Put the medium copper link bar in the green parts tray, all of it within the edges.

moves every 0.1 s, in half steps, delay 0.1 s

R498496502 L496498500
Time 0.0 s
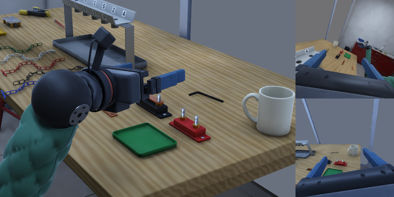C523 R503574458564507576576488436110e402677418 L425553615573507432433483427110e287559730

R497498508498500504500
R494502519495500508500
R490506537493500513500
R489510553490500521500
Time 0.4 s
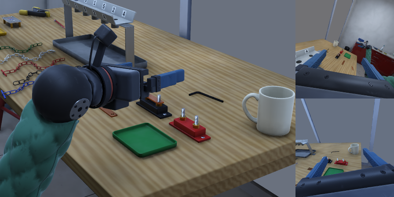C523 R503575461564512576577490437110e402676417 L425553615573507432433483427110e287559730

R487514567487502527500
R486518579485502531500
R485522587483504532500
R482524593482504534495e536430459
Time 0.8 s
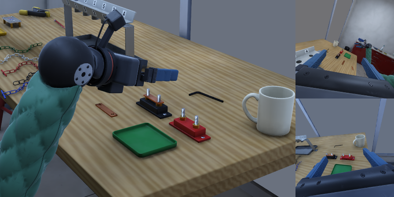C523 R500580479560536572576502436110e405664406 L425553615573507432433483427110e287559730

R482526595482506534500e544426466
R482528601483508532492
R482530601485510531500
R484530601485510527496
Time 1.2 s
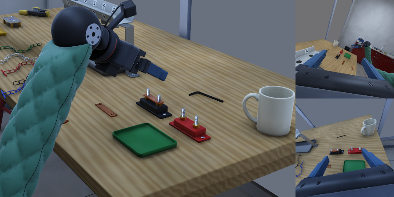C523 R497587500552558562571512430102e415647399 L425553615573507432433483427110e287559730

R484532597486510521500
R487532589488512515500e556424502
R492534580489512511496e554422504
R494536574485510507500
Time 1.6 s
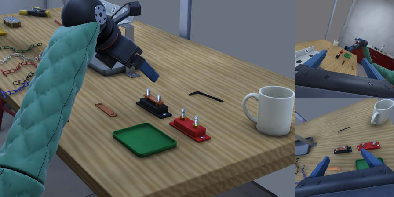C523 R495596520549571551562513422094e427629398 L425553615573507432433483427110e287559730

R497538566483510504496
R502536555484510502500
R506532537486508499500
R506524521488506499500
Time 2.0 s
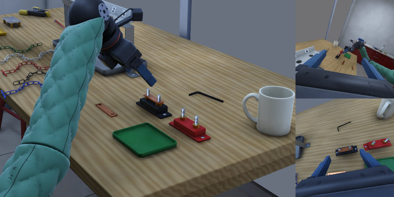C523 R496605532551577538556504417090e437628408 L425553615573507432433483427110e287559730

R503516510492504499500 L496496496
R501508506496502500500
R502504502
R500500500498500500500 L498498500
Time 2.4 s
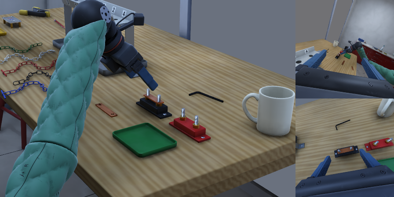C523 R497608533552578534554500416090e439629411 L425553615573507432433483427110e287558730

hold
hold
R498496500 L496498498
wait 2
R496494500
hold
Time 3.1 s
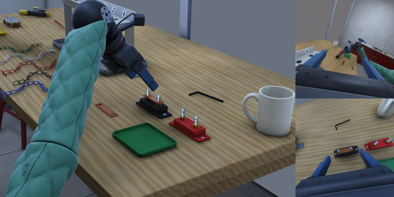C523 R497608533552579533554500416090e440629412 L425553615573507432433483427110e287559730

R496494500
hold
hold
R506510505500500500492
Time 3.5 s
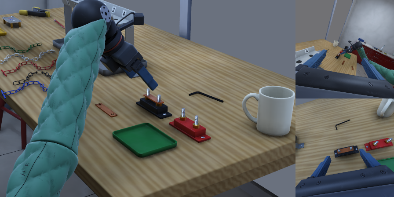C523 R497607533552579533554500416090e440629412 L425553615573507432433483427110e287559730

R513524509
R521536514
R524542517
R522538516
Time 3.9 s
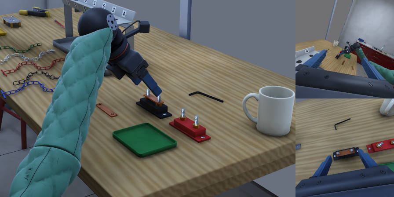C523 R501615536552579533554500416082e439633413 L425553615573507432433483427110e287559730

R519530512
R509516509502498498500
R504508504
R502500500
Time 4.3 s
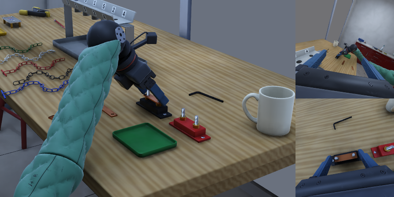C523 R504620538552578534555500416082e439635414 L425553615573507432433483427110e287559730

R500498500
hold
R498496500500500500460
R498496500500500500460
R498496500500500500460
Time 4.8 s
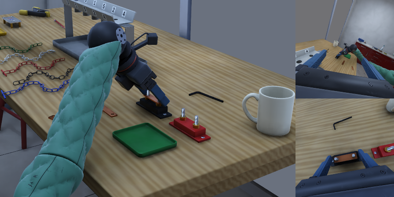C523 R505620538552578534555500416081e439635414 L425553615573507432433483427110e287559730

R498498500500500500460
R498498500500500500490
R498498500500500500490
R498498500500500500490
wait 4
R498494500
R498490500
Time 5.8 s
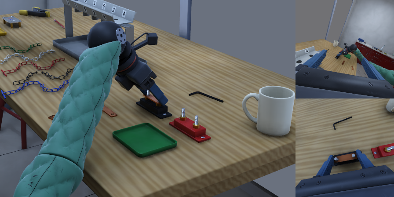C523 R505620538552578534555500416069e439635414 L425553615573507432433483427110e287559730

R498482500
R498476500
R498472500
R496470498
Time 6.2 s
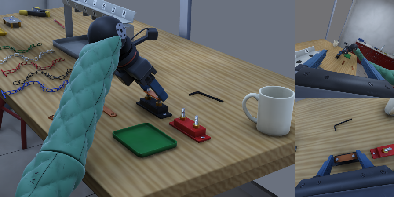C523 R505617538552578534555500416069e440634415 L425553615573507432433483427110e287559730

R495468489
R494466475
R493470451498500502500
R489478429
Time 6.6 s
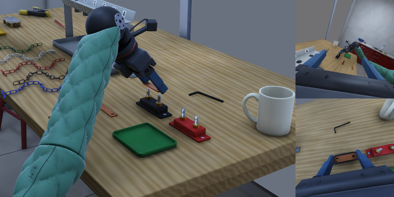C523 R504611534552578534555500416069e441631414 L425553615573507432433483427110e287559730

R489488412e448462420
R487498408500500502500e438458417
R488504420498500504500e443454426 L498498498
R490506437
